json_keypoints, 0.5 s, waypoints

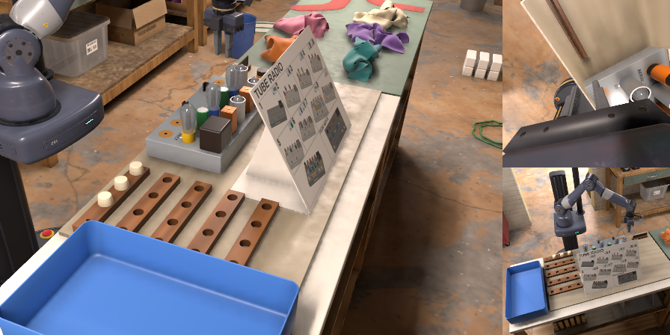R 327 508 134, 0 -1 -100, 99 -11 0, 26. Base. Camera 1073 -789 750, -36 74 -57, 89 46 4
{"arm": {"points": [327.3, 509.1, 253.5, 304.6, 510.5, 133.5, 350.3, 505.4, 133.6]}, "base": [0.0, 0.0, 0.000]}

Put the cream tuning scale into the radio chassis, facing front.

{"arm": {"points": [329.0, 612.7, 203.4, 306.5, 610.0, 83.3, 352.1, 615.4, 83.5]}}
